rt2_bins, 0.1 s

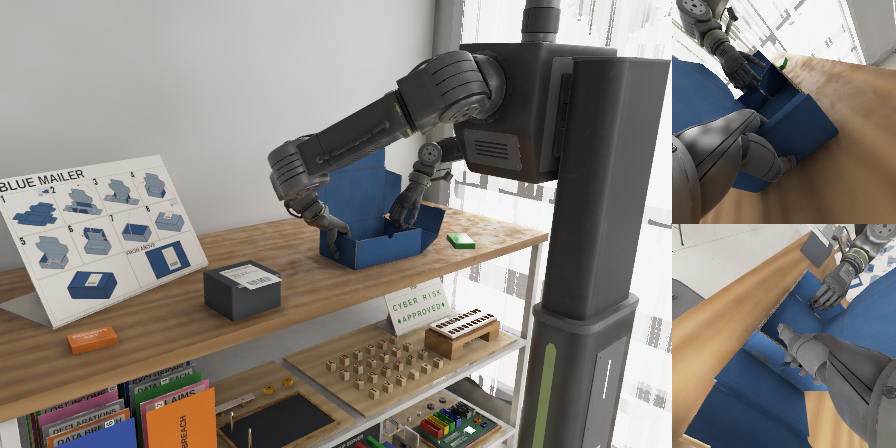R 475 -163 62, -2 -21 -98, 10 97 -21, 0, tips 54 80 67, 20 68 88, 4 71 94, -11 65 89, -26 58 77. L 489 94 26, 0 -10 -100, 1 100 -10, 4, tips 13 -33 102, 17 -49 104, 3 -50 104, -10 -54 101, -23 -52 91. Base. Camera -535 965 487, 74 -62 -27, -64 -77 2

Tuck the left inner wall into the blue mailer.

0 128 128 132 132 127 126 255 128 128 128 128 128 128 128 128 128 128 128 128 128 128 128 128 128 128 128 128 128 255 128 130 130 128 128 128 128 128 128 128 128 128 128 128 128 128 128 128
